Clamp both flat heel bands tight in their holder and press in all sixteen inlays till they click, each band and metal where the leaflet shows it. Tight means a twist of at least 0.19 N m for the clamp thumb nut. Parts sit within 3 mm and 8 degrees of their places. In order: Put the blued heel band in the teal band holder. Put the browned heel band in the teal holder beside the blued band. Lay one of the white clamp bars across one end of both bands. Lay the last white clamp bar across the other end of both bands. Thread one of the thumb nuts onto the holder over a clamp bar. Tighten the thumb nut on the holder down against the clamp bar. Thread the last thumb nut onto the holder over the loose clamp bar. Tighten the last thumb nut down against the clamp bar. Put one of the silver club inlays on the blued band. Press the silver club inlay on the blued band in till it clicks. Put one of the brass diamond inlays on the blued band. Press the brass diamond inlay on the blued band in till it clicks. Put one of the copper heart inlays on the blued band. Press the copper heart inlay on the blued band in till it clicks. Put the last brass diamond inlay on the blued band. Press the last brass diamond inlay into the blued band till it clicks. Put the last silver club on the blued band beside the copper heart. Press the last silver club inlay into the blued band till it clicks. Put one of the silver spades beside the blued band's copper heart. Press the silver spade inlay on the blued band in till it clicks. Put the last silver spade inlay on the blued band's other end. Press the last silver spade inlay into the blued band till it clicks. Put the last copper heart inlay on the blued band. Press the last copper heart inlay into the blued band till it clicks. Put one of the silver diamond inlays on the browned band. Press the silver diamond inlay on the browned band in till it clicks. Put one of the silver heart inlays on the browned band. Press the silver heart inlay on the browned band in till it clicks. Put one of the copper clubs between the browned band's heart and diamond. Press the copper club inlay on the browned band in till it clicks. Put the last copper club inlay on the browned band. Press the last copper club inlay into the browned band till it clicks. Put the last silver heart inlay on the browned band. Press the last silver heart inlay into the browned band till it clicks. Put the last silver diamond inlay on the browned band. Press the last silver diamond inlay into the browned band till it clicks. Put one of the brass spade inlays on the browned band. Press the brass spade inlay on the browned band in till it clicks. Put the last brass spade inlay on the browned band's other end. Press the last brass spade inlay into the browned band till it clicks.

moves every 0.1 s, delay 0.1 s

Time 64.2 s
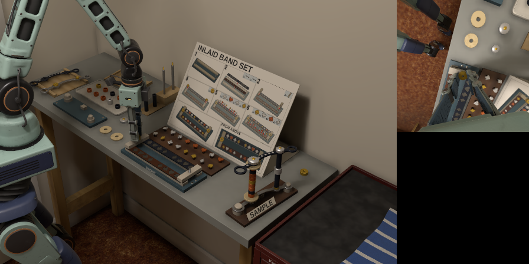C534 R449757628500600500529500596023e401615612

R501500501500554499500
R501500501500554499500
R500500501501553500500
R500500501501554500500
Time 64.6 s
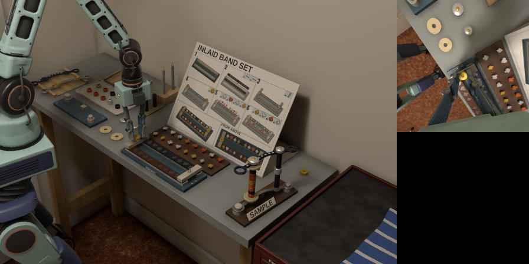C534 R449757628500600500590500544023e398616617

R500500501500554500500e491505518
R500500501500554500500
R500500501500554500500
R500500501500553500500
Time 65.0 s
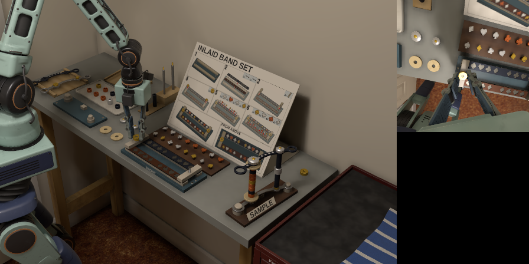C534 R449757628500600500593500462023e395618624

R500500501500554500500
R500500501501550500500
R500500502501530500500
R500500502500511501500
